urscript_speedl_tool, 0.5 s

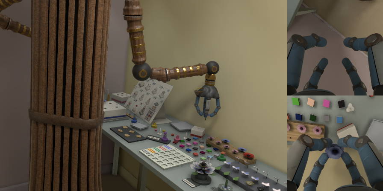R 432 533 1741, 1 100 0, 12 0 99, 39, tips 0 -23 178, 22 0 179, 1 36 179, -37 0 178. L -658 507 2127, 0 100 0, 49 0 -87, 60, tips 0 40 179, 40 0 179, 0 -40 178, -39 0 179. Base. Camera 709, 3 25 97, 99 -10 0

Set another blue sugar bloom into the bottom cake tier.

speedl(in_tool([0.221, 0.104, 0.002, 0.01, 0.00, -0.13]), a=5) # right
rq_move(223) # right
set_thumb([0.000, 0.000, 0.000]) # right
set_index([0.000, 0.000, 0.000]) # right
set_middle([0.000, 0.000, 0.000]) # right
set_ring([0.000, 0.000, 0.000]) # right
speedl(in_tool([-0.001, 0.000, 0.000, 0.00, 0.00, 0.00]), a=5) # left
rq_move(176) # left
set_thumb([0.000, 0.000, 0.000]) # left
set_index([0.000, 0.000, 0.000]) # left
set_middle([0.000, 0.000, 0.000]) # left
set_ring([0.000, 0.000, 0.000]) # left
set_base([0.000, 0.000, 0.000])
